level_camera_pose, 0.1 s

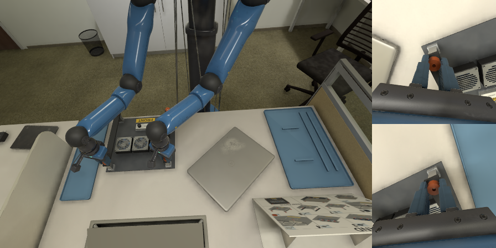R -414 754 324, 0 100 1, -97 0 23, 22. L -134 754 333, 0 100 0, -87 0 50, 22. Base. Camera 1598, -5 83 56, 100 6 0
R397689331500600501403500523022 L466688333500600500413500550022 B500500500

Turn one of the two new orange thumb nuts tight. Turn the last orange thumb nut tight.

R397688331500600501403500523037 L467688333500600500413500550037
